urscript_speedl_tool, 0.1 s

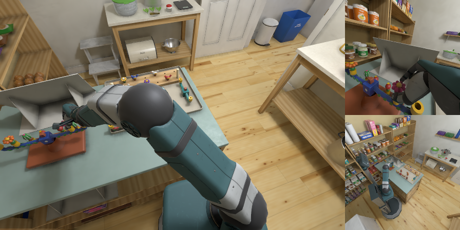R -468 591 383, -57 81 -13, -45 -17 88, 22, tips 16 21 125, 16 71 126, 7 45 63. Base. Head 0 54. Camera 768, 0 81 58, 100 0 0

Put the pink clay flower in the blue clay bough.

speedl(in_tool([-0.004, -0.007, 0.005, 0.00, 0.00, 0.00]), a=5)
rq_move(237)
set_thumb([0.000, 0.000, 0.000])
set_index([0.000, 0.000, 0.000])
set_middle([0.000, 0.000, 0.000])
set_base([0.000, 0.000, 0.00])
set_head([0.00, 0.00])
